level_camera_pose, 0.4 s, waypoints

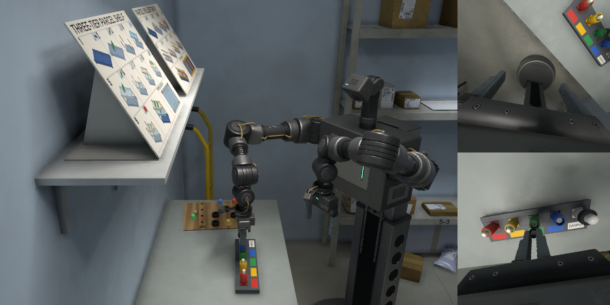R 50 934 1380, 0 100 0, -6 0 100, 11. L 316 774 1249, 0 100 0, -50 0 87, 110. Base. Camera 1060, 0 37 93, 100 1 0
R512734595500600500494500600011 L579694562500600500450500587110 B500500500

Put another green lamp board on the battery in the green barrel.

R512736596500600500496500600009 B500500499
